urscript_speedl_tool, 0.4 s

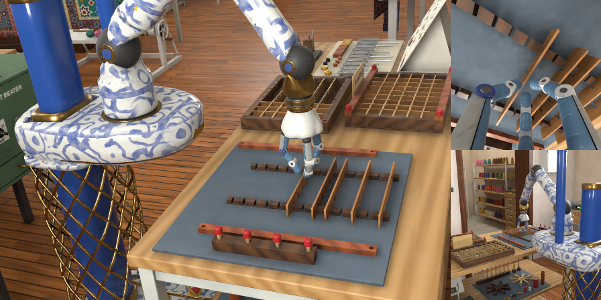R 108 616 1128, 1 100 0, 92 -1 -38, 16, tips 0 -15 146, 14 8 147, -14 8 147. Base. Camera 671, -5 44 90, 99 12 0

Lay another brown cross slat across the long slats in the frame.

speedl(in_tool([0.001, -0.001, 0.033, 0.00, -0.02, 0.00]), a=5)
rq_move(227)
set_thumb([0.000, 0.000, 0.000])
set_index([0.000, 0.000, 0.000])
set_middle([0.000, 0.000, 0.000])
set_base([0.000, 0.000, 0.000])
